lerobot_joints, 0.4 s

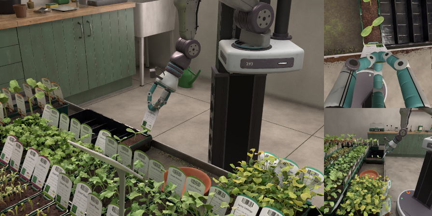R joints 64 52 131 -39 104, 241 -364 139, 26 -53 -81, -96 -25 -15, 0, tips 0 -4 122, 3 2 123, -6 3 119. Torso joints 689. Camera 1383 -374 635, -92 3 -40, 4 100 -1
{"j1.pos": 63.5, "j2.pos": 52.2, "j3.pos": 131.2, "j4.pos": -39.5, "j5.pos": 104.4, "grip.pos": 0, "thumb_x.pos": 0.0, "thumb_y.pos": -3.7, "thumb_z.pos": 121.9, "index_x.pos": 3.4, "index_y.pos": 2.0, "index_z.pos": 122.6, "middle_x.pos": -5.8, "middle_y.pos": 3.3, "middle_z.pos": 119.3, "t1.pos": 689.5}

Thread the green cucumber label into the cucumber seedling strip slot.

{"j1.pos": 63.4, "j2.pos": 54.2, "j3.pos": 130.0, "j4.pos": -40.3, "j5.pos": 104.5, "grip.pos": 36, "thumb_x.pos": 0.0, "thumb_y.pos": 24.3, "thumb_z.pos": 97.9, "index_x.pos": -30.6, "index_y.pos": -17.5, "index_z.pos": 81.4, "middle_x.pos": 21.5, "middle_y.pos": -12.2, "middle_z.pos": 89.7, "t1.pos": 689.5}
